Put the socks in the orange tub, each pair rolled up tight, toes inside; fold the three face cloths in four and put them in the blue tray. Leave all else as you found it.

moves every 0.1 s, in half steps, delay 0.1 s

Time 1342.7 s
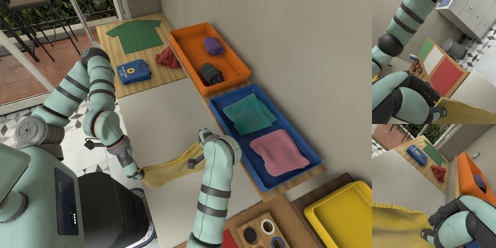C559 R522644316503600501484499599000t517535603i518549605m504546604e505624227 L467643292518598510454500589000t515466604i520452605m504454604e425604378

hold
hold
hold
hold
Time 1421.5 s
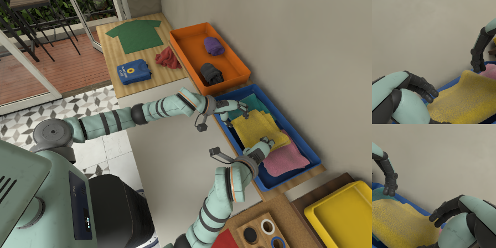C559 R560626308527581552580451534045t512511605i518568606m503568605e507659236 L550626331556581483420549465047t512490604i518431605m503431605e458653354

R485454492 L485452492
R482446492t500499500i500501500 L482446492
R482448492 L482448492
R487468495 L489468494
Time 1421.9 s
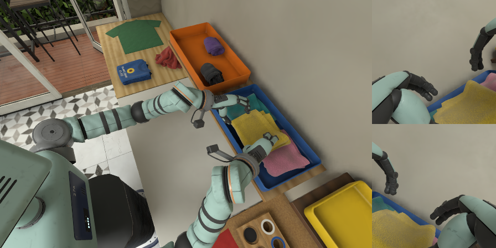C559 R557617306528580553580450534053t513506604i518572605m503573605e508655237 L547617330558580484421550465054t512494604i518428605m503428605e459648354

R493488498 L494488497
hold
hold
R475500479497500497500t500497500i500503500m500503500e501514486 L466500496503498500500t500503500i500497500m500497500
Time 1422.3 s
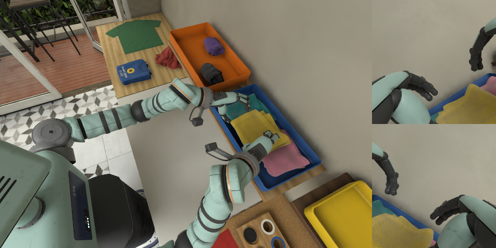C559 R557614306528580553580450534054t513506604i518572605m503573605e508653238 L547614329558580484421550465054t512494604i518428605m503428605e460646354

R451504458497502494500 L435504494504498499500t500502500i500498500m500498500
R441504451497504494500t500495500i500505500m500505500 L422504492506498497500t500505500i500495500m500495500
R440504452496504496500t500497500i500503500m500502500 L421504494507496499500t500502500i500498500m500498500
R441506453494502497500t500495500i500505500m500505500 L424506496507496502500t500506500i500494500m500494500
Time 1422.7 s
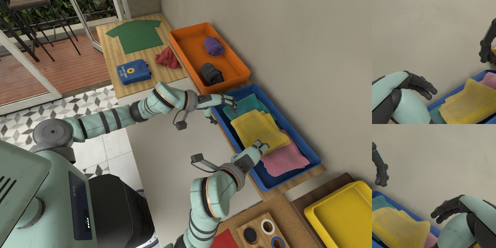C559 R547615298532580551578447533061t513503605i518576606m503577605e507658236 L534615328559580488422553466060t512497604i518424605m503424605e457651356

R447512454494502497500t500497500i500503500m500503500 L429512497506498503500t500502500i500498500m500498500
R462534459494504497500t500495500i500504500m500505500 L442536502506496503500t500505500i500495500m500495500
R476558465493504498500t500497500 L456558508506496503500t500502500i500498500m500498500
R483570467492504500500t500496500i500504500m500504500 L463570512505496506500t501504500i500496500m500496500
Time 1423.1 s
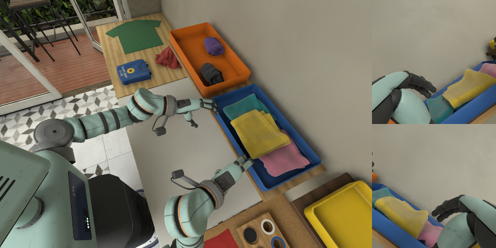C559 R538621289536581547577446533071t513498605i518581606m503581605e504666234 L520622329559581493423554466069t512502604i518420605m503420605e452657359

R483572467493504501500 L463572512505496506500
R483570467493504501500t500497500i500503500m500503500 L463572512505496506500t500504500i500496500m500496500
R483570467492504500500t500497500i500503500m500503500 L463570512505496506500t500502500i500498500
R483570467493504498500 L463570512505496506500t500503500i500497500m500497500
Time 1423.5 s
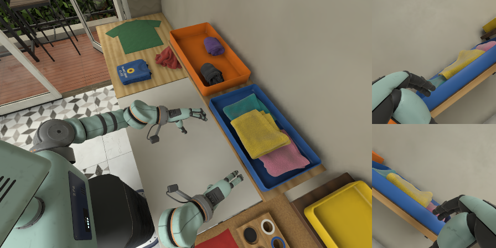C559 R534638282537583542578448534079t513494604i518585605m503585605e498679226 L513638332556583498422552466078t513506604i518415605m503416605e442669363

R483570467493504498500t500498499i500502499m500503500 L463570512505496506500m500497500
R485570465493504501500e465544435 L464570514507496505500t500502499i500498499m500497500
R485570465493504501500t500498500i500503499m500502500 L464570514506496503500t500502500
R484570468493504498500t500498500i500504499m500502500 L463570512504496504500t500503499i500498499m500497500
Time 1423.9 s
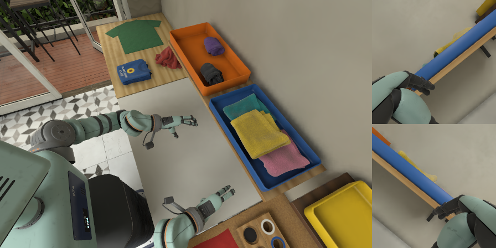C559 R531654274539585536579449534080t513492604i518585606m503588605e490690213 L505654336554584504421551466081t513508604i518413605m503413605e428680365

R486566470493502498500t500498500 L465566513505496506500e433524512
R490540480i500503499 L478540506
R496512493499500501500
hold
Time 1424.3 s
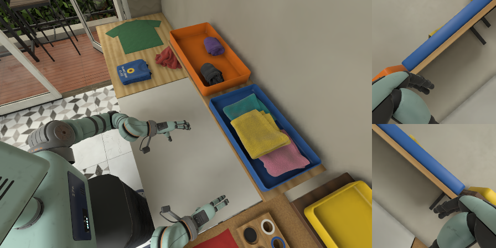C559 R529666269541585533579449535080t513489603i518589604m503589605e481697200 L499666338551585507421550466081t513511603i518411604m503410605e415685367

L500498500
R497496500
hold
hold
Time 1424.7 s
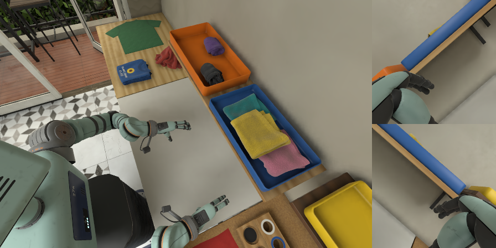C559 R529666269540586532579450535080t513489603i518589604m503589605e481697201 L499666338551586507421550465081t513511603i518411604m503410605e415685367

hold
hold
hold
hold
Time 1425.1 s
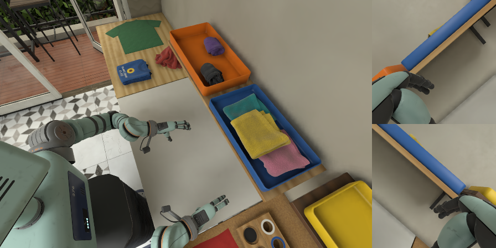C559 R529666269540586532579450535080t513489603i518589604m503589605e481697201 L499666338551586507421550465081t513511603i518411604m503410605e415685367

hold
hold
hold
hold
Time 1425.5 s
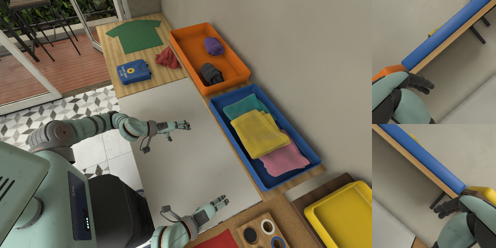C559 R529666269540586532579450535080t513489603i518589604m503589605e481697201 L499666338551586507421550465081t513511603i518411604m503410605e415685367

done
